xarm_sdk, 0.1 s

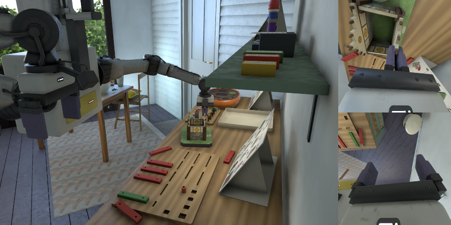R 312 -413 501, 0 0 -100, 0 -100 0, 94. L 465 620 167, 0 0 -100, 98 17 0, 6. Base. Camera 664 -821 690, -26 91 -34, 96 27 -2
right.set_servo_cartesian([311.9, -413.4, 501.0, 180.0, 0.0, 0.0])
right.set_gripper_position(850)
left.set_servo_cartesian([464.6, 619.9, 167.4, -179.9, -0.1, 100.0])
left.set_gripper_position(50)
base.move(0.0, 0.0, 0.0)

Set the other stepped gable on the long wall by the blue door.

left.set_servo_cartesian([464.6, 619.8, 162.4, -179.9, -0.1, 100.0])
left.set_gripper_position(0)
base.move(-0.1, 0.0, 0.0)
